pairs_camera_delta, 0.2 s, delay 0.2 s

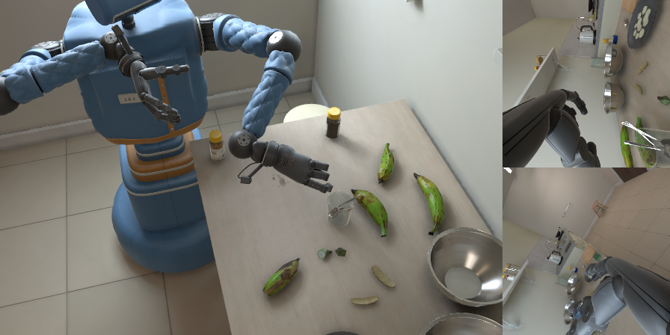R -170 -179 1226, 98 14 -13, -17 95 -26, 96, tips 17 -13 122, 29 106 124, 6 107 125, -18 107 121. L 181 25 1314, 80 16 58, -51 -35 79, 33, tips 17 -13 110, 27 -80 112, 6 -44 75, -13 -41 67. Camera 1236, -4 -65 -76

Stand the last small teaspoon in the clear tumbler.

done
